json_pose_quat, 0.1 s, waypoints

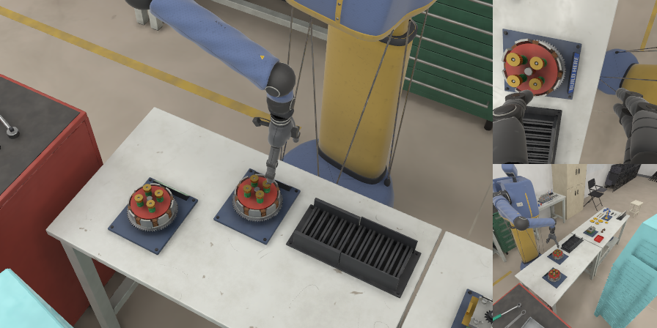R 520 111 153, -5 -1 -100, -96 -28 5, 148, tips 0 -87 177, 15 84 178, -15 84 178. Base. Camera 1535 888 1749, -46 -41 -79, -65 76 -3
{"arm": {"position": [0.520, 0.111, 0.153], "rotation": [0.021, 0.799, -0.600, -0.015], "gripper": 0.148, "thumb": [0.000, -0.087, 0.177], "index": [0.015, 0.084, 0.178], "middle": [-0.015, 0.084, 0.178]}, "base": [0.000, 0.000, 0.000]}

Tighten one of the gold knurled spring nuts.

{"arm": {"position": [0.536, 0.108, 0.155], "rotation": [0.021, 0.841, -0.541, -0.013], "gripper": 0.127, "thumb": [0.000, -0.077, 0.177], "index": [0.015, 0.069, 0.178], "middle": [-0.015, 0.069, 0.178]}, "base": [0.000, -0.001, 0.000]}
